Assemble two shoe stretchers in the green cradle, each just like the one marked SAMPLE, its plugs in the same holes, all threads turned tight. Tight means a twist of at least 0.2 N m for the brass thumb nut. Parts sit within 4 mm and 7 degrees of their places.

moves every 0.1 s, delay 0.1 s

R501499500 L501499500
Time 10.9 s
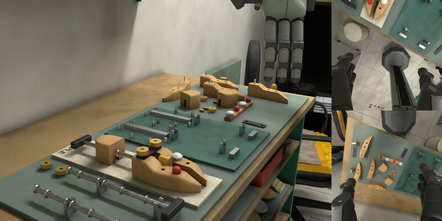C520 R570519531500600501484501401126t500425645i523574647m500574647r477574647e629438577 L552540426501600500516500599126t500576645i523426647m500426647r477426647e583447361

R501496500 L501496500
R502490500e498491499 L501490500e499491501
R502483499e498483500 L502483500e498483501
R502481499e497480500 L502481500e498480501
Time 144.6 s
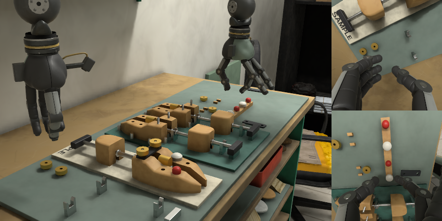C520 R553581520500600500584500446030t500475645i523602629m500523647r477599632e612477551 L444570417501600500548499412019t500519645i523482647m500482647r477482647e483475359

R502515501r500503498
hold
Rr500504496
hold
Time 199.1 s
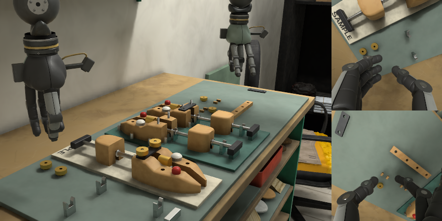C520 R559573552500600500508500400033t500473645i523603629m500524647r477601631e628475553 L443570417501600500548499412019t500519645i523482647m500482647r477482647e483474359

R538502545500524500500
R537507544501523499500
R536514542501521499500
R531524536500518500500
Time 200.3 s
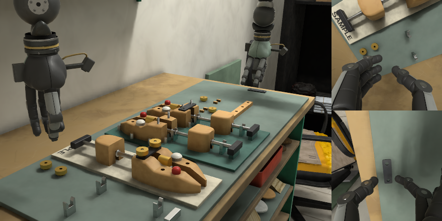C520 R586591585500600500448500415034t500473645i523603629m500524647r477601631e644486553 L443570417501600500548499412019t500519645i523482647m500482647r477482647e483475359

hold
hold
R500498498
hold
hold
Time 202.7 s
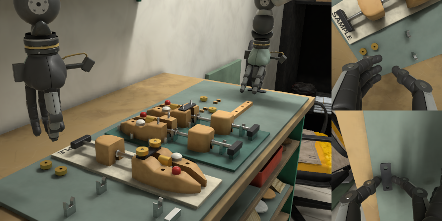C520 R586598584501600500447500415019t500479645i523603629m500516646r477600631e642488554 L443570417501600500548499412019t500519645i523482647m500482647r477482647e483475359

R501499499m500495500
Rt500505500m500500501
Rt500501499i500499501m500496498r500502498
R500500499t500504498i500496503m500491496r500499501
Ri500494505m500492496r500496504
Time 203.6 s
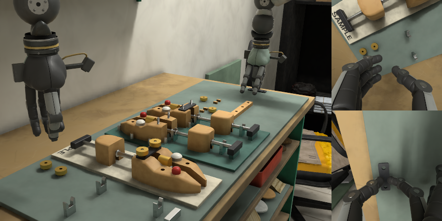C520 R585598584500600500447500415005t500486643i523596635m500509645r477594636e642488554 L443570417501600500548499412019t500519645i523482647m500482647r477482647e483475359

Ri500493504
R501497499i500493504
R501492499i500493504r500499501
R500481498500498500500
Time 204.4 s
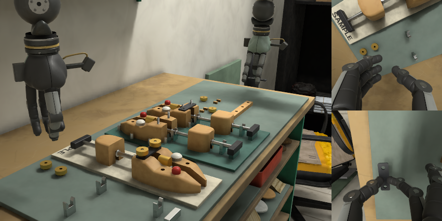C520 R583584581500600500455500411005t500485644i523582643m500508645r477591639e645485553 L444570417501600500548499412019t500519645i523482647m500482647r477482647e483475359

R469472459500485500500e480486501
R465483454500483499500e473488502
R464491453500482499500e465490501
R462496451500481500500
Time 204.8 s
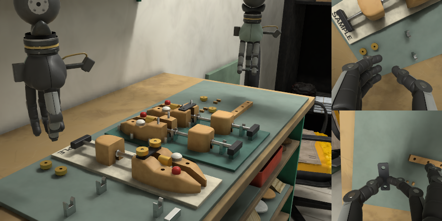C520 R569573563500600500478500403005t500485644i523582643m500508645r477591639e639479553 L443570417501600500548499412019t500519645i523482647m500482647r477482647e483475359

R464499452500481500500
R464499451499479500500
R463499450499478500500e453494493
R463499451500479500500e452493490
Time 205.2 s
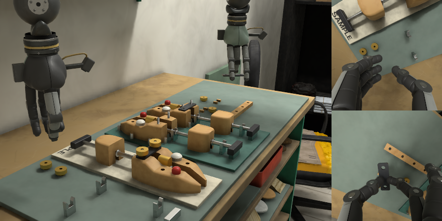C520 R553573543501600500508500400005t500485644i523582643m500508645r477591639e623477553 L443570417501600500548499412019t500519645i523482647m500482647r477482647e483474359

R463499451500479501500e450494486
R463499450499478501500e449488481
R464499452500479500500e449487477
R463499452500480500500e448493473
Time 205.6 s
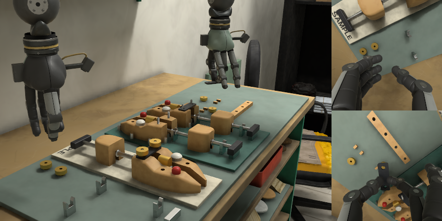C520 R536573522501600500539500408005t500485644i523582643m500508645r477591639e602473547 L443570417501600500548499412019t500519645i523482647m500482647r477482647e483474359

R464499451500480500500
R464499452500481501500
R464499451499482501500
R464500452499483500500
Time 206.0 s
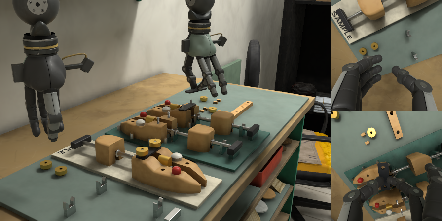C520 R519573501501600501564500423005t500485644i523582643m500508645r477591639e581471535 L443570417501600500548499412019t500519645i523482647m500482647r477482647e483474359

R464501453500484500500e459501457
R466503455500487501500
R469506458500489501500
R478511469500492501500
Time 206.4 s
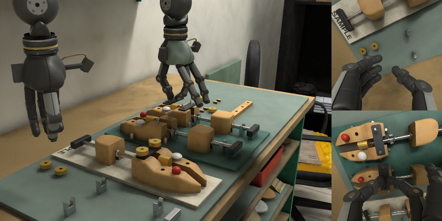C520 R503574481501600500579499439005t500485644i523582643m500508645r477591639e563472517 L443571416501600500548499412019t500519645i523482647m500482647r477482647e483474359

R488514482500495501500
R495509493
hold
hold
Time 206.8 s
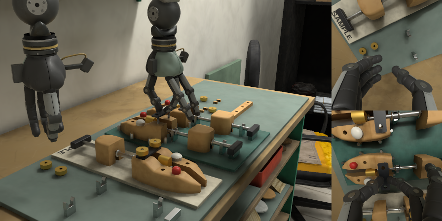C520 R497579474501600501583500444005t500485644i523582643m500508645r477591639e556476507 L443570417501600500548499412019t500519645i523482647m500482647r477482647e483474359

R502499500
hold
hold
R503499501
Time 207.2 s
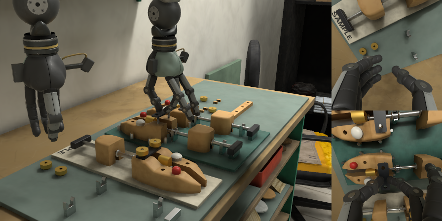C520 R498579474500600500583500444005t500485644i523582643m500508645r477591639e556476507 L443570417501600500548499412019t500519645i523482647m500482647r477482647e483474359

hold
R503499501
hold
hold
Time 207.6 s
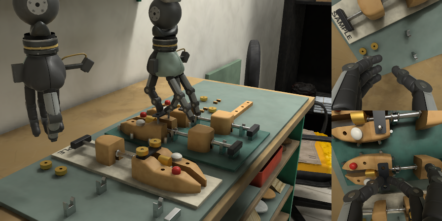C520 R498579474500600500583500444005t500485644i523582643m500508645r477591639e556476508 L443570417501600500548499412019t500519645i523482647m500482647r477482647e483474359

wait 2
R503499500501500500500
R503500500
R503501500
R502502500
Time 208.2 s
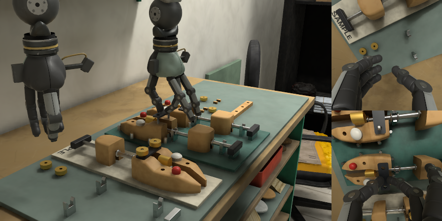C520 R498579474500600501583500444005t500485644i523582643m500508645r477591639e556476507 L443570417501600500548499412019t500519645i523482647m500482647r477482647e483474359

R502503500
R501503500
R501504501
R502505501
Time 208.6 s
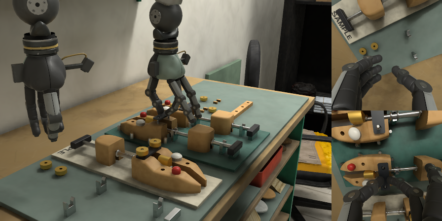C520 R498581474500600501583500444005t500485644i523582643m500508645r477591639e556477507 L443570417501600500548499412019t500519645i523482647m500482647r477482647e483474359

R502505500
R502504500
R502504500
R502503500
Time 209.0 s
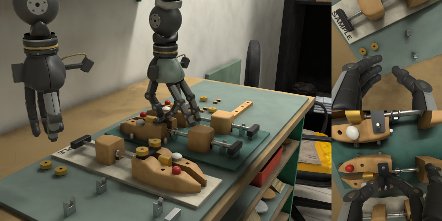C520 R498583474500600501583500444005t500485644i523582643m500508645r477591639e556478507 L443570417501600500548499412019t500519645i523482647m500482647r477482647e483474359

R502501500
R502499500
hold
hold
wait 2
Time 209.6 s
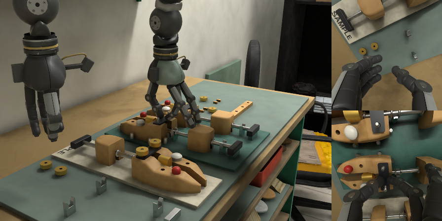C520 R498584474500600501583500444005t500485644i523582643m500508645r477591639e556479507 L443570417501600500548499412019t500519645i523482647m500482647r477482647e483474359

hold
Rm500496499
R501498501t500499500i500505497m500501500r500503498
R501497501t500492501i500514492m500511501r500506495
R502495501t500488501i500517489m500517501
R504486503500498500500t500488501i500514490m500517502
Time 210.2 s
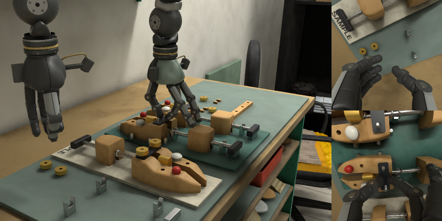C520 R498583474500600501583500444007t500484644i523587641m500509645r477593637e556479507 L443570417501600500548499412019t500519645i523482647m500482647r477482647e483474359

R508477508500494500500m500511501r500505496
R518477524500485500500
R530484540500474499500i500503498
R536491550499465499500
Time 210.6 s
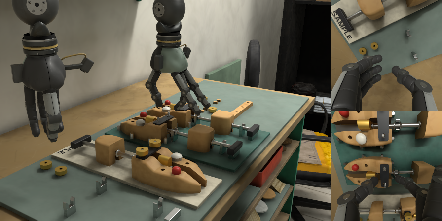C520 R502576479500600502589501454035t500473645i523597634m500525647r477594636e560473512 L443571416501600500548499412019t500519645i523482647m500482647r477482647e483474359

R537495551499460499500i500504496r500504497
R537498552499456500500i500504496r500504497e535482530
R537500551499454500500e536485528
R536504549500454500500r500504496e538503532
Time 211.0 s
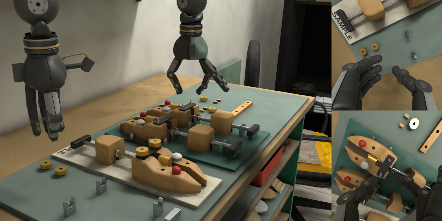C520 R517574501500600501599500511036t500472645i523600631m500526647r477598633e575464528 L443570417501600500548499412019t500519645i523482647m500482647r477482647e483475359

R536510550500455500500e538514532
R533522545500461499500r500504496e531522526
R528530538500467499500e524525520
R518532523500476500500r500504496e513530513
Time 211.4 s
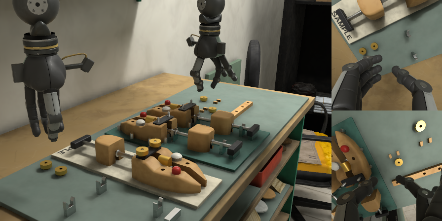C520 R532579521501600500573500568036t500472645i523602629m500526647r477598633e592468541 L443570417501600500548499412019t500519645i523482647m500482647r477482647e483474359

R508528510500486500500e504526507
R502516502500494500500
hold
R501499498
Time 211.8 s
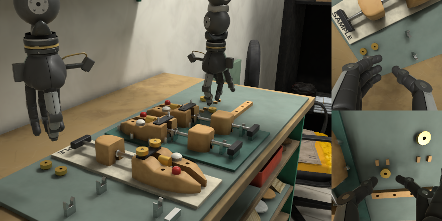C520 R537590528501600499554500584036t500472645i523602629m500526647r477598633e596477545 L443570417501600500548499412019t500519645i523482647m500482647r477482647e483474359

Rr500504496
R501500500
R501507500r500506494
R501514499
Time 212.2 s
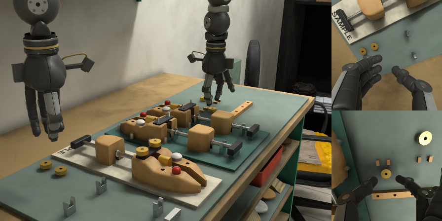C520 R537591528501600500554500584036t500472645i523602629m500526647r477598633e596477545 L443570417501600500548499412019t500519645i523482647m500482647r477482647e483474359

R501516498
R501513499r500504496
R502507499
R502502499r500504496
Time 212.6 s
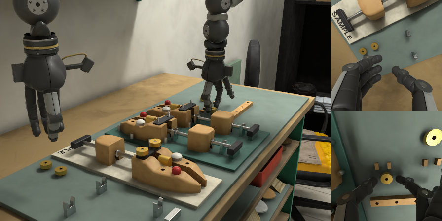C520 R537597527501600500554500584036t500472645i523602629m500526647r477599632e594481545 L443570417501600500548499412019t500519645i523482647m500482647r477482647e483474359

Rr500504496
Rr500504496
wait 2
R500499500
R500499500501500501500r500504496
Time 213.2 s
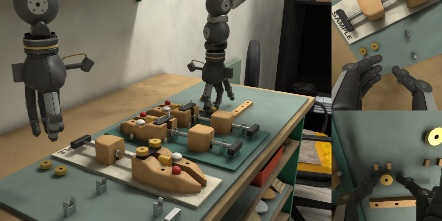C520 R537597527501600500554500584036t500472645i523602629m500526647r477598633e594482545 L443570417501600500548499412019t500519645i523482647m500482647r477482647e483474359

hold
hold
Rt500502500m500498500
Rt500505500m500495500
hold
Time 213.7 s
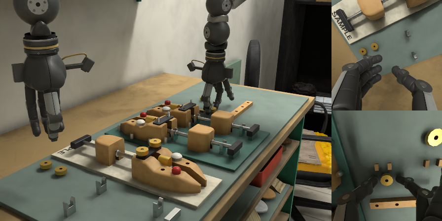C520 R537597527500600500554500584036t500472645i523602629m500526647r477598633e594481545 L443570417501600500548499412019t500519645i523482647m500482647r477482647e483474359

Rt500505500m500495500
Rt500505500m500495500
Rt500505500m500495500
Rt500505500m500495500
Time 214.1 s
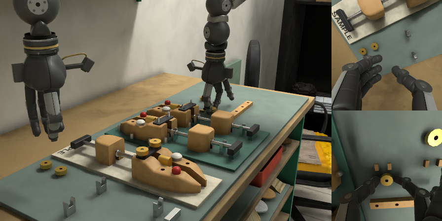C520 R536597527500600500554499584025t500478645i523602629m500520647r477598633e594481545 L443570417501600500548499412019t500519645i523482647m500482647r477482647e483474359

Rt500502499i500500501m500496498
Rt500506498i500497503m500490496r500502498
Rt500510496i500494505m500484493r500499501
R501498500500499500500i500492507m500484494r500496503
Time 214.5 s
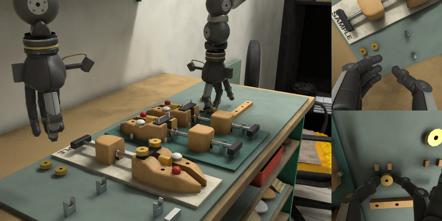C520 R537597527500600500554499584022t500479645i523603629m500519647r477598633e594481545 L443570417501600500548499412019t500519645i523482647m500482647r477482647e483474359

R501487499500495500500t500511496i500492506r500495504
R500474498500489500500i500495504r500494504
R497462494500480500500i500496503r500494504
R493454488500470500500i500496503
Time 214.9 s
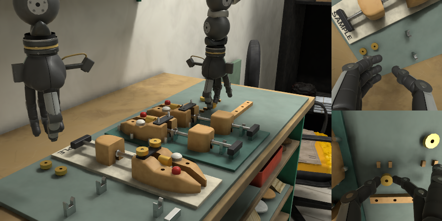C520 R536592527500600500547500588020t500480645i523592638m500518646r477593637e595478545 L443570417501600500548499412019t500519645i523482647m500482647r477482647e483474359

R483458478500463500500i500497502r500495503
R474468468500459499500
R468485461500462499500r500496503e461484471
R468498461500468500500r500496502
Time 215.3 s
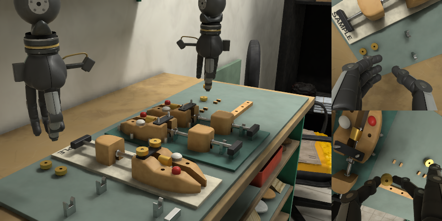C520 R529575518500600500497500600020t500480645i523588641m500518646r477587641e590466540 L443570417501600500548499412019t500519645i523482647m500482647r477482647e483474359

R477508471500478500500
R487512483500487500500r500501499
R496509493r500499500
Rr500498501
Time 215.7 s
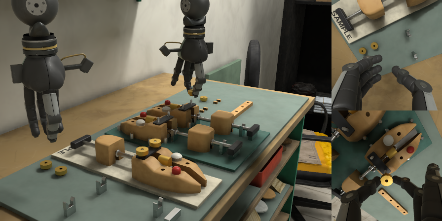C520 R518578506501600501462500593020t500480645i523587642m500518646r477583643e577466530 L443571416501600500548499412019t500519645i523482647m500482647r477482647e483475359

R502499501499500501500
Rr500497501
R501499500500500500500
hold
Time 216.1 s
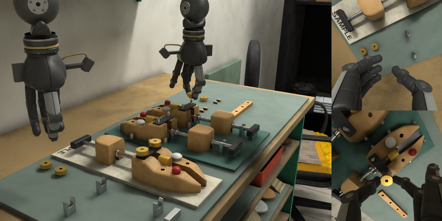C520 R518578505500600500461500592020t500480645i523587642m500518646r477581644e576466530 L443570417501600500548499412019t500519645i523482647m500482647r477482647e483474359

Rr500498501
R501500500
R501501500
R502502500
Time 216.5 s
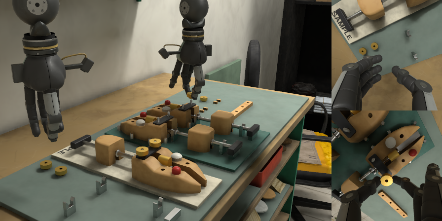C520 R517579505500600500461500592020t500480645i523587642m500518646r477579645e576466530 L443570417501600500548499412019t500519645i523482647m500482647r477482647e483475359

R502502500
R501502500
R501502500
R502503500
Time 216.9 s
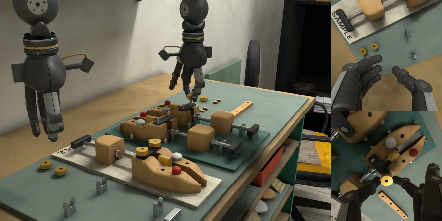C520 R517580505501600500461500592020t500480645i523587642m500518646r477578645e576467530 L443570417501600500548499412019t500519645i523482647m500482647r477482647e483475359

R502503500
R501503500
R501504500
hold
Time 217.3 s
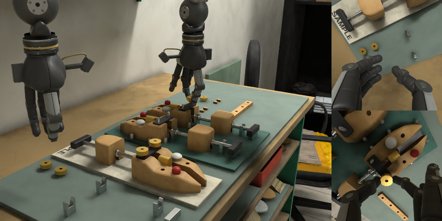C520 R517581505500600500461500592020t500480645i523587642m500518646r477578645e575468530 L443570417501600500548499412019t500519645i523482647m500482647r477482647e483475359

hold
hold
hold
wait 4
R501499500500509500500
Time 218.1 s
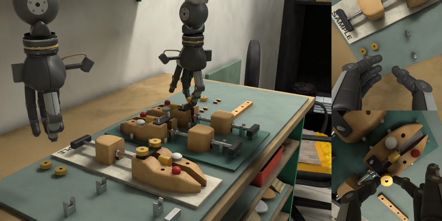C520 R517582505500600500461500592020t500480645i523587642m500518646r477578645e575469530 L443570417501600500548499412019t500519645i523482647m500482647r477482647e483475359

R502499500500522500500
R502499501500538500500
R502499501500550500500
R501500500500556500500
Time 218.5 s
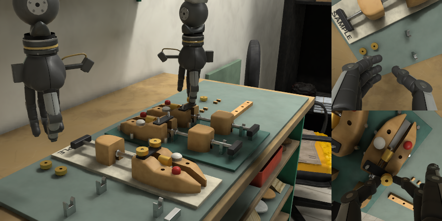C520 R518582505501600500502500600020t500480645i523587642m500518646r477578645e576471531 L443570417501600500548499412019t500519645i523482647m500482647r477482647e483475359

R501499500500559500500
R501499500500558500500
R501500500500559500500
R501499500501559500500e501512503
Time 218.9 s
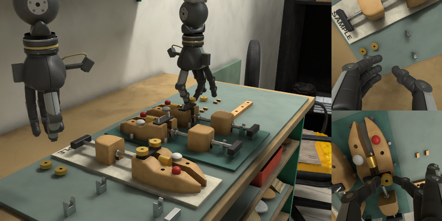C520 R518582505501600500577500563020t500480644i523587642m500518646r477578645e577478534 L443570417501600500548499412019t500519645i523482647m500482647r477482647e483475359

R501499500501558500500e499504500
R501500500500559500500e498500498
R501499500500558500500
R501499500500559500500e499503500
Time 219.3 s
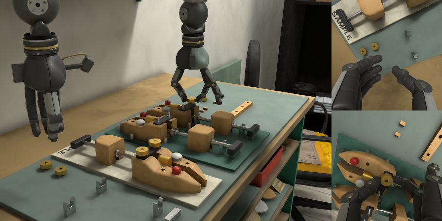C520 R518582505501600500598499481020t500480644i523587642m500518646r477578645e578480534 L443571417501600500548499412019t500519645i523482647m500482647r477482647e483475359

R502500500500558500500e499499500
R501499500500558500500e498496498
R501499500500559500500
R501499500501558500500e499502500
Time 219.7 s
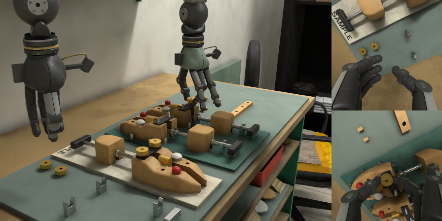C520 R518582505501600500549500413020t500480644i523587642m500518646r477578645e578480534 L443571417501600500548499412019t500519645i523482647m500482647r477482647e483474359

R501500500500559500500e499501500
R501499500500559500500e497497497
R502499501500559500500
R501499500500559500500e498499498
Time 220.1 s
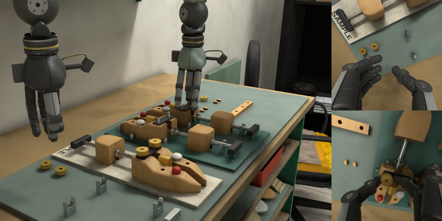C520 R518582505501600500464500407020t500480644i523587642m500518646r477578645e578481534 L443571417501600500548499412019t500519645i523482647m500482647r477482647e483475359

R501500500500558500500
R501499500500558500500e498499498
R502500501500559500500e499501499
R501499500500559500500e498498498
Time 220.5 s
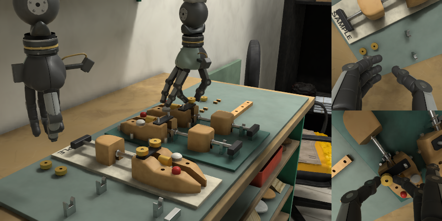C520 R518582506501600500406501467020t500480644i523587642m500518646r477578645e578481535 L443571417501600500548499412019t500519645i523482647m500482647r477482647e483475359

R501499500500557500500e499501500
R501499500500549500500
R501500501500538500500
R502500501500523500500
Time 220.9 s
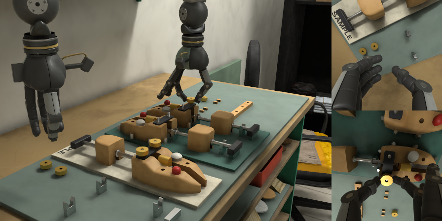C520 R517582505501600500410501543020t500480644i523587642m500518646r477578645e578482535 L443570417501600500548499412019t500519645i523482647m500482647r477482647e483474359

hold
R501499500501501500500
hold
hold
